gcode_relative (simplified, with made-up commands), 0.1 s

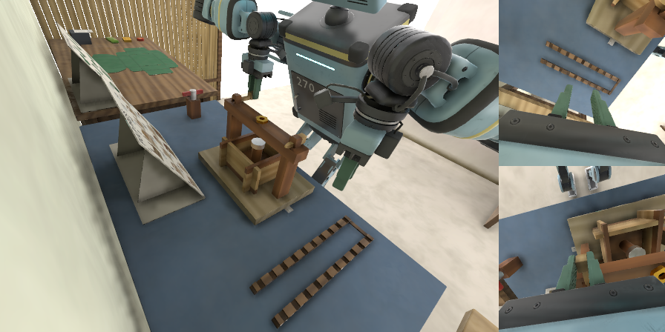R 352 -77 242, 0 0 -100, 0 100 0, 19. L 496 388 294, -1 0 -100, -97 -24 1, 34. Base. Camera 849 513 567, -51 -57 -65, -80 59 11

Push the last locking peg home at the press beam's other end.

T1 G91 G1 X2.3 Y-0.1 Z0.0 A0.0 B0.0 C0.0 S0.0
